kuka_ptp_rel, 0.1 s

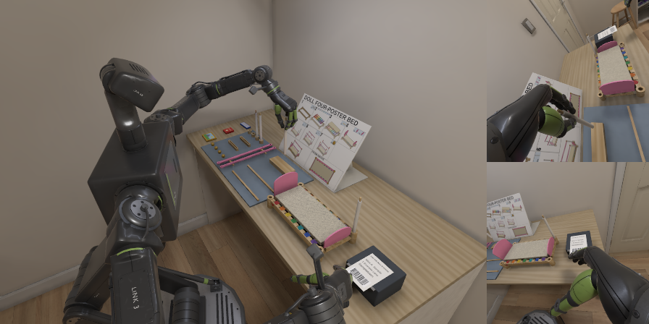R joints 54 78 -55 99 -57 55 -165, 448 -286 180, -25 71 -66, 97 18 -18, 96, tips 15 -12 123, 21 106 124, 4 106 125, -13 107 122, -28 104 102. L joints 82 70 -63 92 100 -72 -18, 507 344 254, 2 -3 -100, -77 64 -3, 5, tips 16 -35 124, 24 -54 125, 6 -56 125, -10 -41 63, -21 -39 57. Torso joints 350. Base. Camera 271 -718 839, 4 82 -57, 99 -10 -7

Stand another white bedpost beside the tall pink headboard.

L: PTP_REL {A1 -0.77, A2 -2.97, A3 -0.02, A4 -0.53, A5 0.06, A6 0.36, A7 -1.86}
L: GRIP(1.3)
